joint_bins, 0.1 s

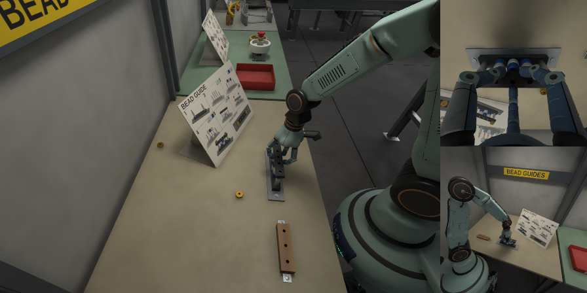R joints 43 8 133 14 31 -111, 248 -232 105, 6 -1 -100, 56 83 3, 33, tips 0 -23 146, 19 9 145, -26 15 147. Torso joints 274. Base. Camera 449 312 703, 3 -70 -71, -100 -4 -1

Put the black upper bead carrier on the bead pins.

128 129 128 129 127 127 34 128 128 128 128 128 128 128 128 128 128 128 128 128
